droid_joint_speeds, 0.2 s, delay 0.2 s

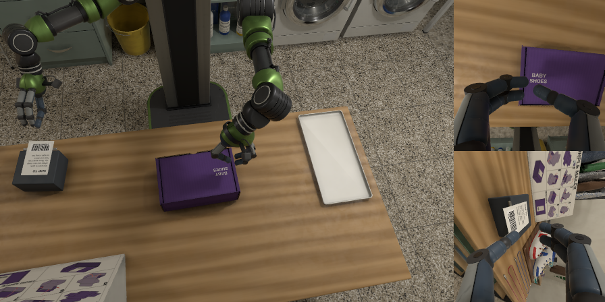R joints 59 -15 108 23 -76 -54, 408 -483 141, 92 -11 -38, 37 -5 93, 32, tips 0 -25 145, 12 24 147, -12 24 146. L joints -5 17 83 43 -83 93, 626 85 155, 24 -8 -97, 0 -100 8, 9, tips 0 14 129, 12 -10 130, -12 -14 130. Torso joints 803. Base. Camera 973 -38 1010, -41 12 -91, 16 98 6

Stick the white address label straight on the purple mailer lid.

[-0.10, 0.15, -0.53, 0.35, 0.47, -0.28, 0.74, 0.000, 0.000, 0.000, 0.000, 0.000, 0.000, 0.000, 0.000, 0.000, 0.00, 0.00, 0.00, 0.00, 0.00, 0.00, 1.00, 0.000, -0.015, 0.000, 0.000, 0.000, 0.000, 0.000, 0.011, 0.000, 0.000, 0.000, 0.000, 0.00]
